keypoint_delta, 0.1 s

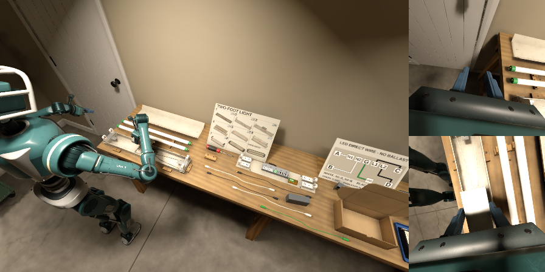R -401 905 752, -32 94 12, 37 1 93, 55. L -820 902 1013, 34 67 66, 89 -1 -45, 37. Base. Camera 1050, 1 76 65, 100 -1 0

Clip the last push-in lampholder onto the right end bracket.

R503504499503501508496500490 L500500500 B500500500
